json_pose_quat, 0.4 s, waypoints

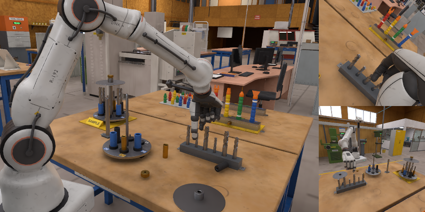R 576 -352 158, 0 1 -100, 99 -11 0, 50, tips 21 15 177, 22 110 173, 9 62 105, -14 57 94, -31 56 84. Base. Camera -402 -498 539, 91 30 -28, 32 -95 3
{"arm": {"position": [0.576, -0.352, 0.158], "rotation": [0.003, -0.744, -0.669, -0.002], "gripper": 0.050, "thumb": [0.021, 0.015, 0.177], "index": [0.022, 0.110, 0.173], "middle": [0.009, 0.062, 0.105], "ring": [-0.014, 0.057, 0.094], "little": [-0.031, 0.056, 0.084]}, "base": [0.000, 0.000, 0.000]}

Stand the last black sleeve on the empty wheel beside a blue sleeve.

{"arm": {"position": [0.581, -0.403, 0.165], "rotation": [-0.003, -0.882, -0.472, 0.001], "gripper": 0.030, "thumb": [0.023, 0.030, 0.158], "index": [0.024, 0.098, 0.157], "little": [-0.030, 0.056, 0.084]}}
